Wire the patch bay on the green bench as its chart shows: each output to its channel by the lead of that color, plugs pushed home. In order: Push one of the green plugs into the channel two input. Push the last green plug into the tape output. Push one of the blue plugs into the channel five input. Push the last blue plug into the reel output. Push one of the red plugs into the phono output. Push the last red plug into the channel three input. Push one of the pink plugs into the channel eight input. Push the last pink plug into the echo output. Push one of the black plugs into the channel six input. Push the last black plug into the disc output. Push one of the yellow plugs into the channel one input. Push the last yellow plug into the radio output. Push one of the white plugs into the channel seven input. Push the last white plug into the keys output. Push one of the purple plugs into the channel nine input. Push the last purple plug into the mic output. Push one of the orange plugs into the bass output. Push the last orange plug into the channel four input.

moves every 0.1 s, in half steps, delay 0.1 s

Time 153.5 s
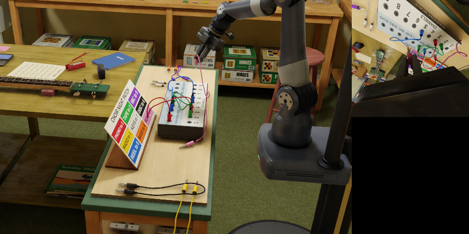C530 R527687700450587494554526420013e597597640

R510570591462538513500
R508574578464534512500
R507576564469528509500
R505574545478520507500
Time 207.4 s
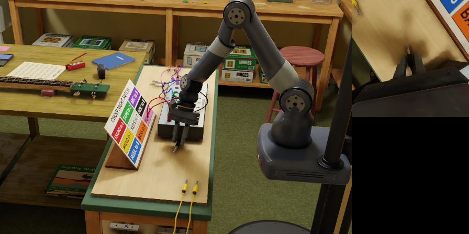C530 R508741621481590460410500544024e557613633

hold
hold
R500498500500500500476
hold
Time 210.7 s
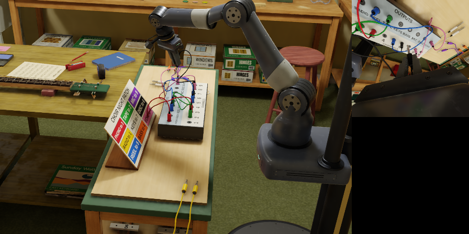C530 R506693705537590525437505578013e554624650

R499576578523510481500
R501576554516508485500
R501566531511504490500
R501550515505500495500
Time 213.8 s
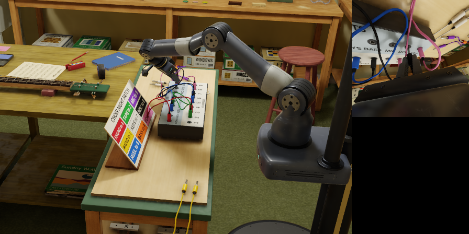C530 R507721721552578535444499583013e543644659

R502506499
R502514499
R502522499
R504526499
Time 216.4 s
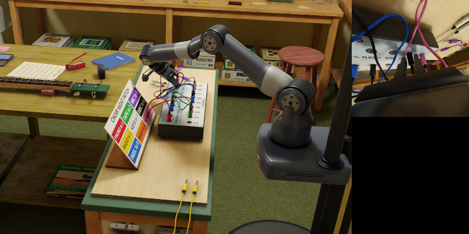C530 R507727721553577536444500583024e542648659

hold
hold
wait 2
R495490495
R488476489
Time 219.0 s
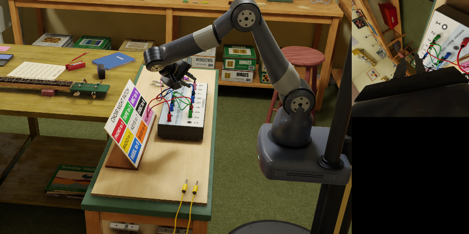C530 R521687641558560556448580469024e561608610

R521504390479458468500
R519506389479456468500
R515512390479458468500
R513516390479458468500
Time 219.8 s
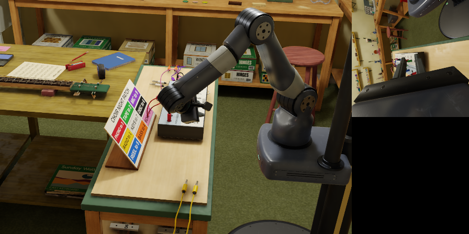C530 R527692596543555572517573434024e563611587

R500544407479456470500
R497548411479456470500
R494550416479458468500
R493556420479456468500
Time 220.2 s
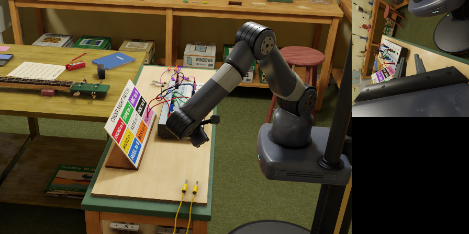C530 R527703572530558576559551438024e562621571

R492560424479456470500
R489564427479458470500
R488568433481458470500
R487572437481458470500
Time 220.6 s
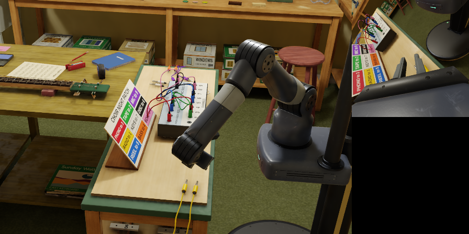C530 R525716555520563575586525456024e561631560

R488570450482462473500
R490566465485468478500
R493556480487478485500
R496542493492486492500
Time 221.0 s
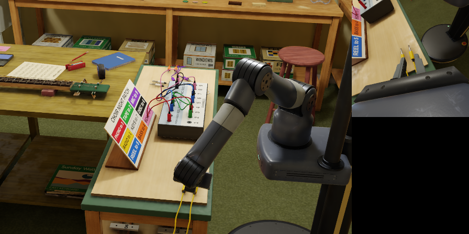C530 R522731545513569571598503479024e559640554

R498524501495492497500
R501510504
R501502504500500500500
hold
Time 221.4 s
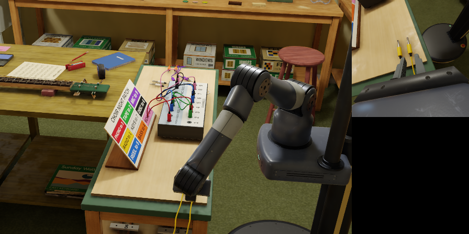C530 R522736545511571570599500484024e559641553

hold
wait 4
R501498504
hold
hold
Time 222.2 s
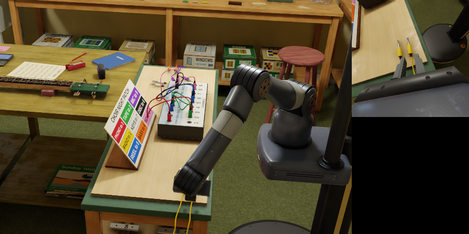C530 R522736545512570570599500484024e558641554

hold
R503502513
R506504526500502500500
R507508539498506500500
R508514543498506500500
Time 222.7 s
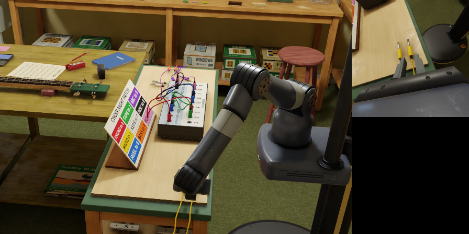C530 R522737549513570570598500482024e558639556

R509522539500504500500
R507526531
R504524517500502500500
R502518509
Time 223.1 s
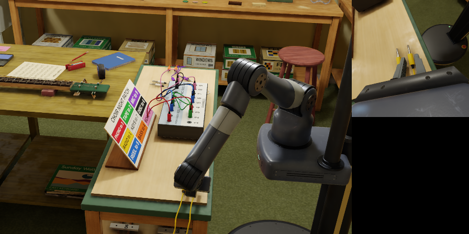C530 R523741556515571569598500480024e556639557

R501512502
hold
hold
R501500502498500500476
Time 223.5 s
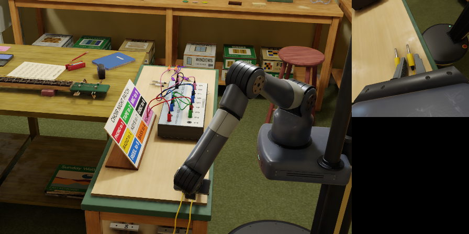C530 R524744557515570569598500479024e555641557

hold
R501500502500500500500
hold
hold
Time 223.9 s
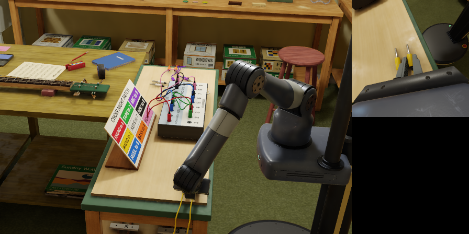C530 R523744557515571569598500479014e555641557

hold
R504486501
R503468503
R501438504497502503500
R501414506495504505500
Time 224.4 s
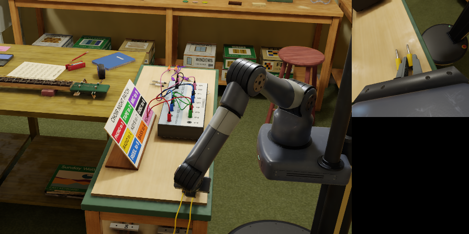C530 R524741557515571569598500479013e556638558

R501392513489506510500
R499380520486510515500
R500384535478518521500
R500392549470522528500
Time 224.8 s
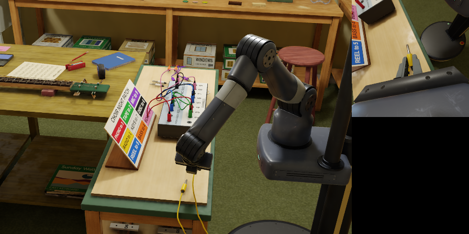C530 R523716560512578561596507473013e567616573

R500412566467524533500
R499434580464528536500
R497462594462528538500
R496480606462526536500
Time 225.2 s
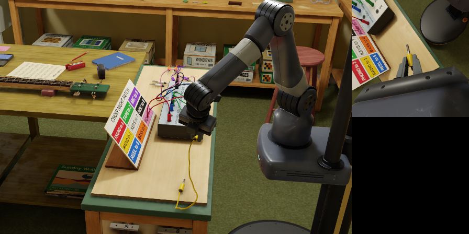C530 R523699575500593537585520451013e585598596

R496496614464526536500
R495508620464526536500
R495516622465526535500
R496518616467524533500
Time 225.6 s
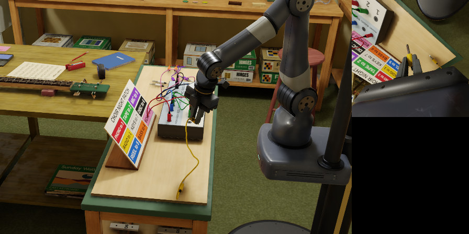C530 R522699597481597514569524432013e598593609

R497516602470522530500
R497514588475520527500
R495512569480516522500
R497508555483514518500
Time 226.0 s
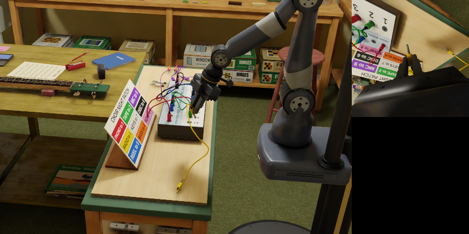C530 R521703619460592497551519416013e606592615

R498506549484514517500
R500506543484512515500
R500506541484512517500
R498508543482512516500
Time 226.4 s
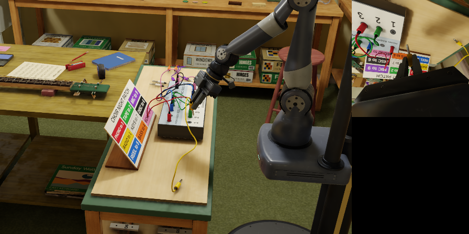C530 R520705631447584489539513409013e603592618

R500512543481512518500
R498516541481514518500
R498522534484512517500
R499532529486510515500
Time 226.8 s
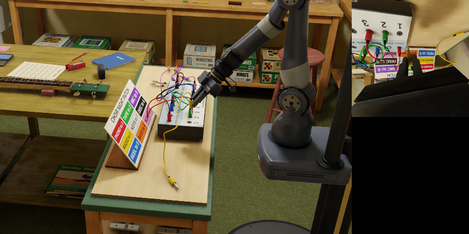C530 R520707640435574484528504404013e596594626

R500532518493506511500
R500528508497504505500
R500518502
R500510500
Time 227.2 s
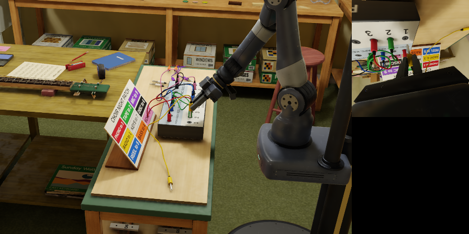C530 R519714644429569483524500403013e589597633

hold
hold
hold
hold
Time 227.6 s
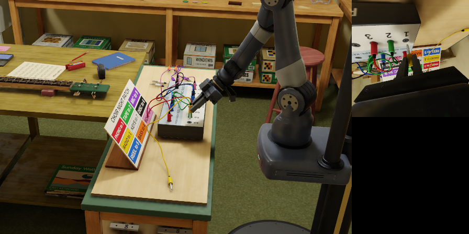C530 R519715644429569483524500403013e588597633

hold
hold
hold
R500500498
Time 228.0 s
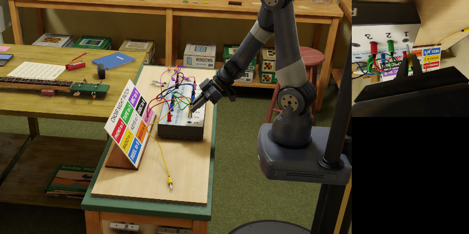C530 R519715644430569483524500403013e588597633

hold
hold
hold
R500504502498500501500
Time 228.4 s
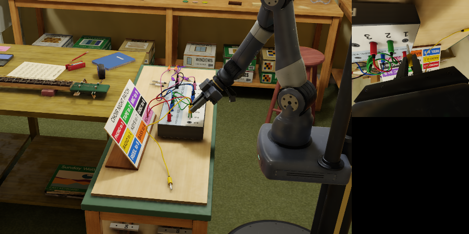C530 R519715644430569483524501403013e588597633

R497508503496500501500
R497512505496500501500
R499512504
R500508502
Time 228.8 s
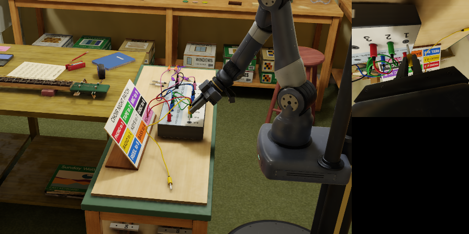C530 R519717644429568481524498403013e586599635

R502506500
R502508499
R500508500
R500508500
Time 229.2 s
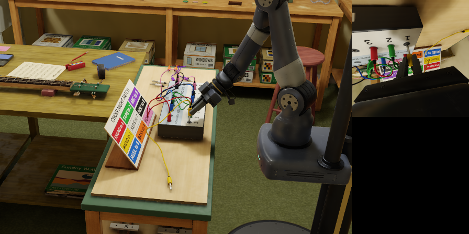C530 R519719644429568481524498403013e583600637

R500508500
R500508500
hold
R500500498
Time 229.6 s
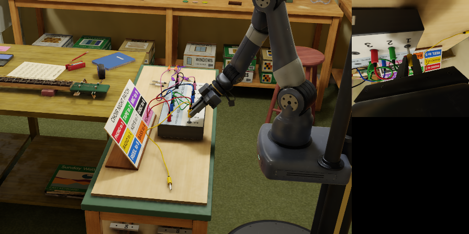C530 R519720644429568482524498403013e582601638

hold
hold
hold
R500506498
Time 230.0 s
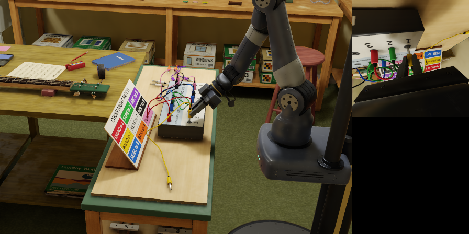C530 R519720644429568482524499403013e582601638

R500514498
R500520498
R500522498
R500524498
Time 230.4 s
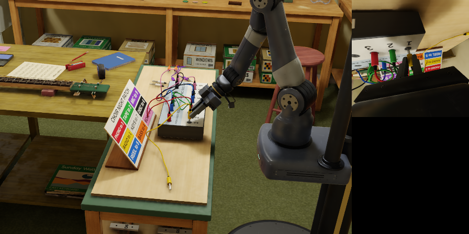C530 R519723645429568482524499403013e579603641

R500524498
R500528498
R500534498
R500530498
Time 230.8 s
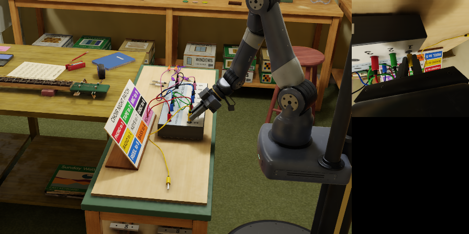C530 R519725645427566482524499403013e576605644

R500526498499498496500
R500522498
hold
hold
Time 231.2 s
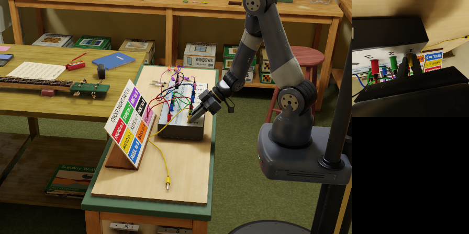C530 R519727645427566481524499403013e575606645

hold
R500516498
R500510498
R500504498
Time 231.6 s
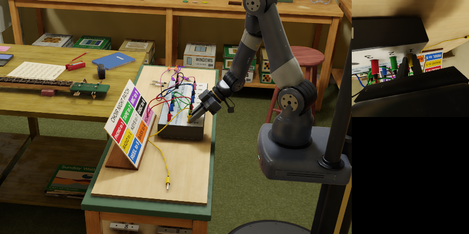C530 R519727645428566481524499403013e576605644

R500498498
R500496498
hold
R502494499
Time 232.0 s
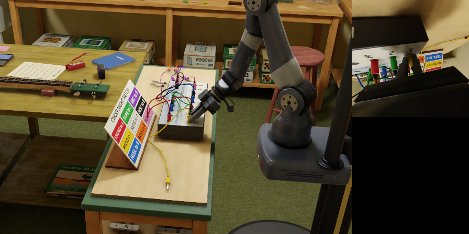C530 R518727645429568481524498403013e576605643

hold
hold
R502498499498500500510
R502500499
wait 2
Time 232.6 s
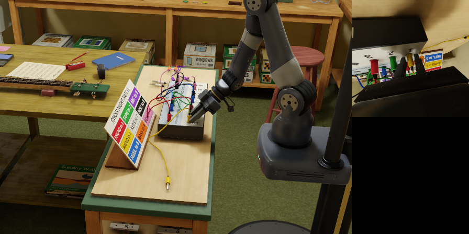C530 R519727644429568481524498403023e576605643

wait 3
R510490502
R521476505
R539454510
R552436513
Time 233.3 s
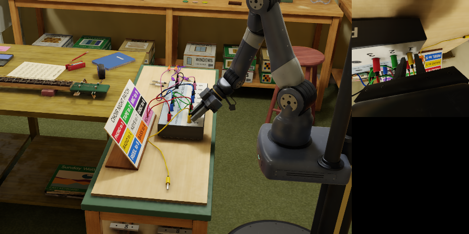C530 R521724645429568481524497403023e580603642

R561422513496502501500
R561420505490504500500
R550432488477510492500
R532450469464514487500
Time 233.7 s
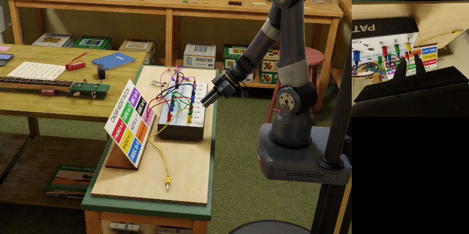C530 R535707647429567478522492403023e604593626

R519464455454516485500
R513472448449518481500
R508478444449520475500
R501480438449520471500
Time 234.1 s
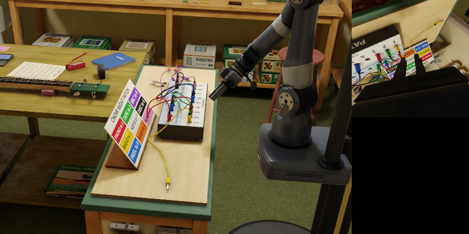C530 R539699637435567464506458410023e609592618

R493484435450520469500
R488488433452520468500
R479492433454520462500
R472496429456518460500
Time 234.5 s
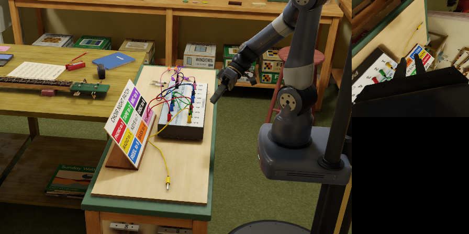C530 R537696622445566449480430431023e609592617

R466504430461518459500
R460510430463520456500
R453520433466520453500
R448528434467520451500
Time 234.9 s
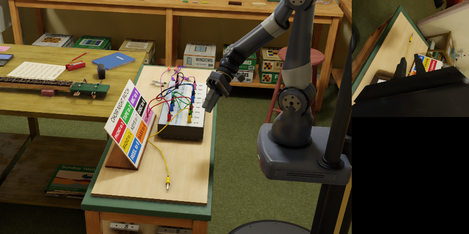C530 R530697607459566437447426457023e598593621

R444538437471520450500
R441548440476518449500
R438558443478518447500
R436566449482520446500
